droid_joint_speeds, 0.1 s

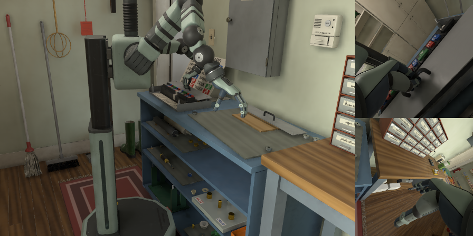R joints 141 5 -78 121 -50 3 -4, 343 -537 248, 0 0 -100, 77 -64 0, 81, tips 13 -10 103, 18 89 104, 3 90 105, -11 90 102. L joints 94 19 -17 40 52 -98 113, 426 469 80, -9 -1 -100, 97 21 -9, 0, tips 13 -39 103, 18 -42 105, 5 -37 102, -10 -37 101. Torso joints 755. Base. Camera -18 -1456 566, 19 92 -33, 98 -19 1

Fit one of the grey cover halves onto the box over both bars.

[0.00, 0.00, 0.00, 0.00, 0.00, 0.00, 0.00, 0.00, 0.000, 0.000, 0.000, 0.000, 0.000, 0.000, 0.000, 0.000, 0.000, 0.000, 0.000, 0.000, -0.08, 0.02, -0.04, -0.14, -0.12, -0.08, 0.09, 1.00, 0.000, 0.000, 0.000, 0.000, 0.000, 0.000, 0.000, 0.000, 0.000, 0.000, 0.000, 0.000, 0.000, 0.000, 0.000, 0.00]
